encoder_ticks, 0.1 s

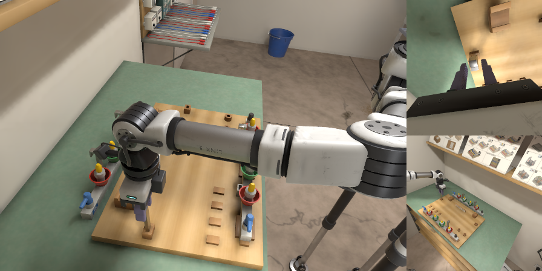R joints -65 101 102 81 77 81 -13, 773 262 118, 0 0 -100, 0 -100 0, 31. Torso joints 652. Base. Camera 638 628 652, 5 -77 -64, -99 -14 9
1304,3198,3207,2966,2926,2964,1900,31,652,0,0,2048

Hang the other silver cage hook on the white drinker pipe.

1305,3192,3212,2967,2932,2958,1899,31,652,0,0,2048
